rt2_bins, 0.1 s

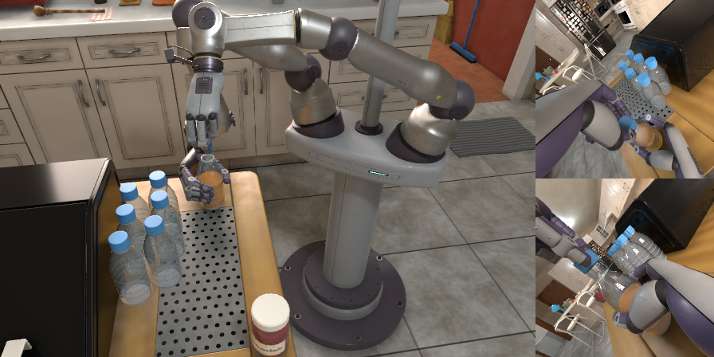R 499 -229 893, 32 94 -9, 95 -32 0, 35, tips 16 25 136, 25 78 137, 6 75 138, -14 80 133. L 491 -257 997, -1 0 -100, -91 -41 0, 23, tips 17 -31 137, 24 -71 138, 6 -71 138, -11 -28 71. Camera 1101 208 1491, -70 -35 -62, -44 90 -1

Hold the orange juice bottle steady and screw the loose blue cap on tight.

0 128 128 128 128 128 128 206 128 128 128 128 128 128 128 128 128 128 128 128 127 128 127 128 128 128 234 128 128 128 128 128 128 128 128 128 128 128 128
